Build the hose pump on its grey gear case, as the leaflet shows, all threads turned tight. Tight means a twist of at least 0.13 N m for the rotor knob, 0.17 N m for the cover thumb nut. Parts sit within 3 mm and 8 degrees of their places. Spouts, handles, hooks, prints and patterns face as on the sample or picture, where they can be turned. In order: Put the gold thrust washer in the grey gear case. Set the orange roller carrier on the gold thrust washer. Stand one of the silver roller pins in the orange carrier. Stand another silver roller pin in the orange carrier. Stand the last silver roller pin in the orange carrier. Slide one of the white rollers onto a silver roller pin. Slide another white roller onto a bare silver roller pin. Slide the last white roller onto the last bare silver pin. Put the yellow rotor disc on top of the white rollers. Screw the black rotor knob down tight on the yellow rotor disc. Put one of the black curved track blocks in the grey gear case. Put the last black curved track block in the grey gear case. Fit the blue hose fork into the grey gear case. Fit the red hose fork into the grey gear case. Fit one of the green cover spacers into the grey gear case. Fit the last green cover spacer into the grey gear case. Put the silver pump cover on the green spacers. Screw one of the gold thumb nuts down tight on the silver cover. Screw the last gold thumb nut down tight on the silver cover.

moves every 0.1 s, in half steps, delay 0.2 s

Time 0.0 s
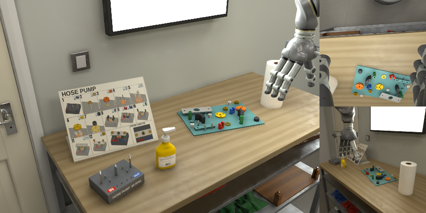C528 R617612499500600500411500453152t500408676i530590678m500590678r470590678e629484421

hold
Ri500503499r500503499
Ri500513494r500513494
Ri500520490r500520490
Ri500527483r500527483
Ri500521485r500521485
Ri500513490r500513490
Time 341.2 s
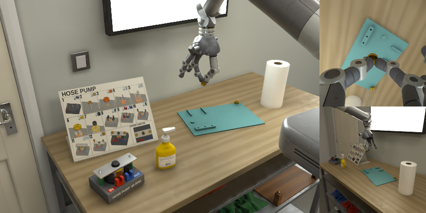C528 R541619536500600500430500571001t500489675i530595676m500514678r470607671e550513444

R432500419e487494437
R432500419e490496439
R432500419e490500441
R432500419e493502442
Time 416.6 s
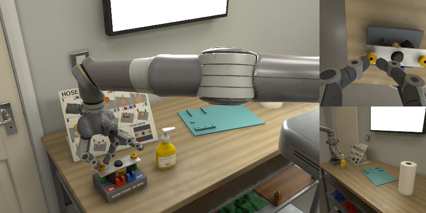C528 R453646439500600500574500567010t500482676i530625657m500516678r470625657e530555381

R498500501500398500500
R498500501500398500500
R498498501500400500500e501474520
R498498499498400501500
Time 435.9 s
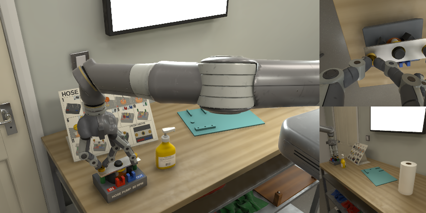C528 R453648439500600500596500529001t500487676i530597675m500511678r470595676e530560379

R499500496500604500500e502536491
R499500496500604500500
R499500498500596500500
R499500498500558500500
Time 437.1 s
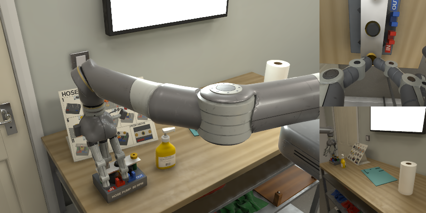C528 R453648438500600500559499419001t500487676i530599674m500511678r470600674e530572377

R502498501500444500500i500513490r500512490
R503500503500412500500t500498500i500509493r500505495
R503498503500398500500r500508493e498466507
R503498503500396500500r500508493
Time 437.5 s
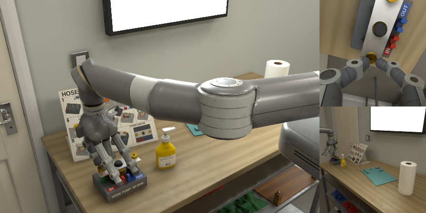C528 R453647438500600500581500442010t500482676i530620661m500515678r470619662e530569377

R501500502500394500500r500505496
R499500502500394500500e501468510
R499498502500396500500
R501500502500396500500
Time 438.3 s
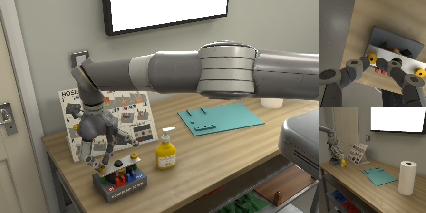C528 R453647439500600500555500584010t500482676i530625657m500516678r470624657e530553382

R498498501500396500500e502470522
R498500501500396500500
R498500499500394500500
R498498499500394500500e500474525
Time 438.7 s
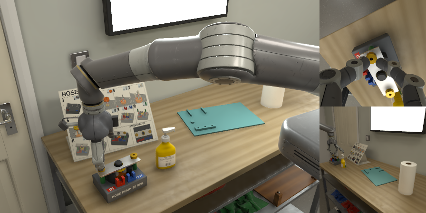C528 R452647439500600500478500597010t500482676i530625657m500516678r470624657e530546387

R499498498500396500500
R499500498500396500500
R499498498500396500500e503476526
R499498498500396500500
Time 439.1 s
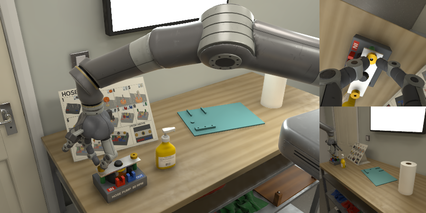C528 R452647439500600500414500551010t500482676i530625657m500516678r470624657e531540393

R501500498500396500500
R501500498500396500500e503480528
R502500499499396498500
R501500498499402498500
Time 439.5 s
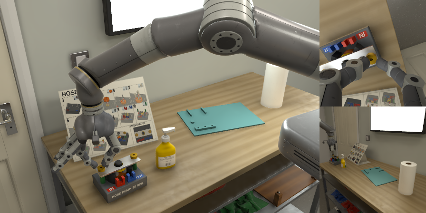C528 R452647438500600500404500473010t500482676i530625657m500516678r470624657e532535399

R501502498500434500500
R502502499500470500500
R502502499e499502498
R500502500e498504494
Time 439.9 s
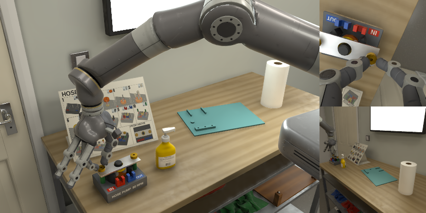C528 R452647438500600500436500423010t500482676i530625657m500516678r470624657e533531405

Re499502498
hold
Rt500504500m500495500
R500500500498504501500
R500502500498508501500t500504500m500494500
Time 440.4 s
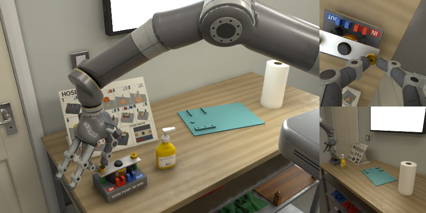C528 R452648438501600500437501422010t500482676i530625657m500516678r470624657e532532405

R501502502500512500500t500504500m500494499
R500500500502522499500t500504500
R501502502500556500500t500501499m500496498
R501502502500590500500t500506497i500497502m500488495r500497502e496518470
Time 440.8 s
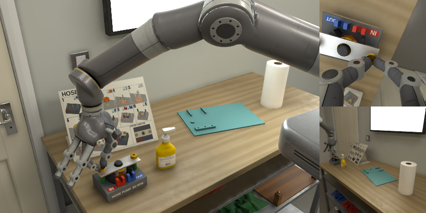C528 R452648438500600500433500426002t500486676i530625657m500511679r470624657e532532405

R501502502500604500500t500511495i500493506m500481491r500493506
R501502502500606500500t500513494i500493506m500478489r500493506
R503502503500606500500i500492506r500492506e495526466
R502502501502606499500i500492506r500492506
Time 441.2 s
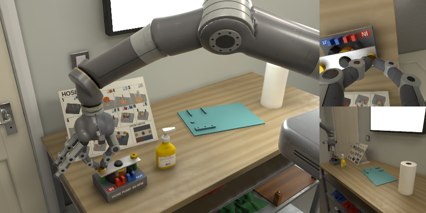C528 R452648438500600500406500466001t500486676i530623659m500511679r470622659e532535400

R502502501502608499500i500492506r500492506
R502502501500606500500i500492505r500492505
R504502501500606500500i500492505r500492505e498530469
R504502501500606500500i500492505r500494504
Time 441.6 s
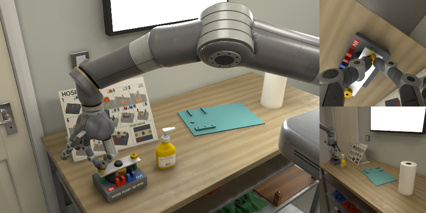C528 R452648439500600500416500554001t500486676i530612667m500511679r470612667e531540393

R504502499499606498500i500492504r500493504
R504502499499606498500r500496502e497536474
R504502499502606499500
R503502497502606499500i500495502r500498501
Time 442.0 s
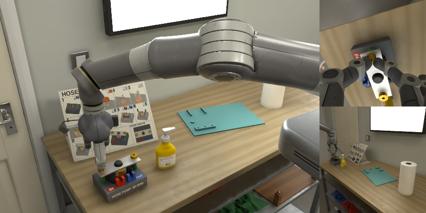C528 R452648439500600500482500598001t500486676i530602673m500511678r470603673e530546388

R503502497500606500500e499536480
R503502497500606500500
R503500495500606500500
R501500496500606500500e500540484
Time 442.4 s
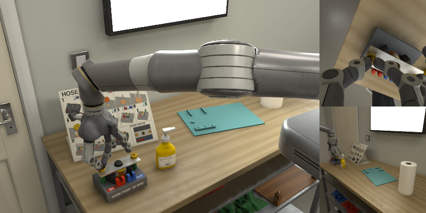C528 R453648439500600500559500580001t500486676i530596676m500511678r470599675e530554382

R501500496498604501500
R501502496498604501500
R499500496500604500500e500536492
R499500496500602500500
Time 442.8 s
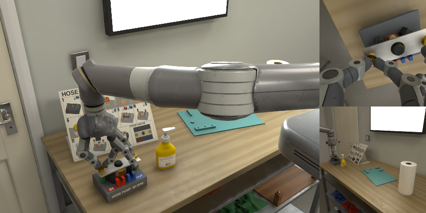C528 R453648439500600500599500512001t500486676i530595676m500511678r470599675e530562378

R499500496500602500500
R497500497500598500500
R498500499500566500500
hold
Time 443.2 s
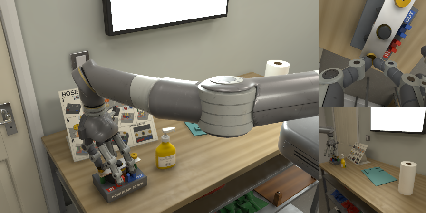C528 R453648438500600500578500438001t500486676i530595676m500511678r470599675e530569377

R500500500498504501500
hold
Rt500513494r500499500
R500498500500494500500t500510496i500505498m500483492r500504498e499506498
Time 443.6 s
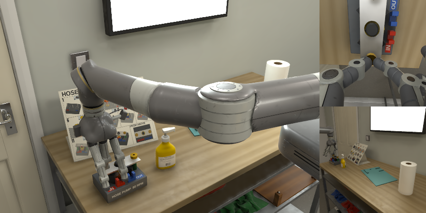C528 R453648438500600500556500417001t500486676i530595676m500510678r470599675e530571377

R500494500500490500500t500503498i500518490m500494496r500515491e498502501
R500494500500486500500t500497500i500522487m500503499r500516490e500496500
R500494500500482500500t500496500i500523484m500505500r500515489
R502496501500454500500m500506501r500513490
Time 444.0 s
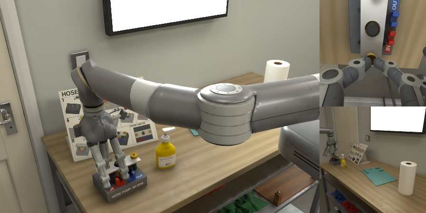C528 R453648438501600500559500419001t500486676i530601673m500510678r470604672e530572377

R503500503500418500500r500511491
R503500505500402500500e498466507
R501498504500398500500
R501498502500396500500e498468509
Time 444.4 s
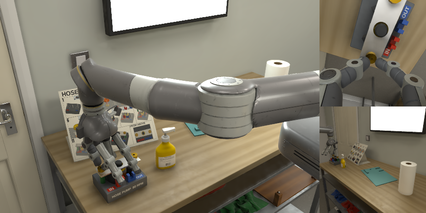C528 R453647438500600500584500446009t500483676i530623658m500515678r470622659e530568377

R501500502500394500500
R501500504500394500500
R499498504500394500500e498466517
R499498502500394500500
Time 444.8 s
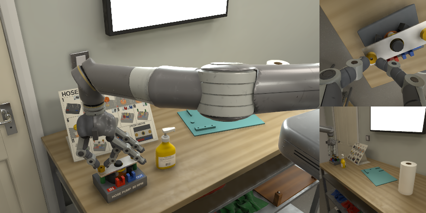C528 R453647438500600500597500522010t500482676i530624657m500516678r470625657e530560379

R498500501500394500500
R498498501500394500500e499466521
R499498502500394500500
R498500501500392500500e500470523
